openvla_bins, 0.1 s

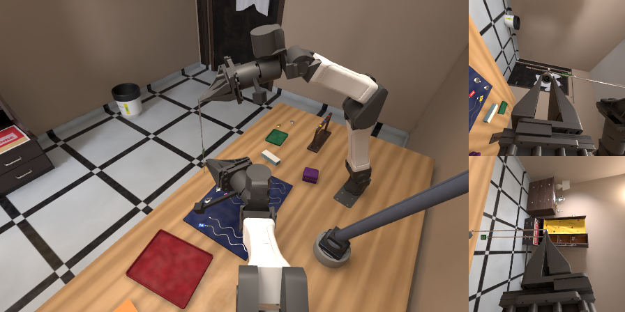R -71 -133 577, -96 29 1, -21 -67 -72, 0. L -71 24 710, -51 -57 65, 1 -75 -66, 18. Camera 737, 2 -73 -68

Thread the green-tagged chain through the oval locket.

128 135 135 130 131 124 0 128 128 128 128 128 128 54
